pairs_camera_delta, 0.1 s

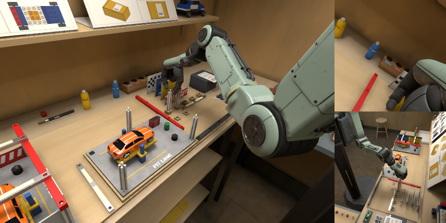R 14 -95 762, -12 79 60, -66 -52 55, 14, tips 19 33 149, 20 80 150, 8 52 89, -13 49 80. Base. Camera 1292, 8 -82 -57

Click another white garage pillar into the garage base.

position x=-1 y=+16 z=+10 rotation rx=+0.4 ry=+0.6 rz=+0.1 grip=-3 thumb thumb_x=+0 thumb_y=+4 thumb_z=+0 index index_x=+0 index_y=-2 index_z=+0 middle middle_x=+0 middle_y=+1 middle_z=+0 ring ring_x=+0 ring_y=+0 ring_z=-1 | base forward=+0 left=+0 turn_left=+0.0
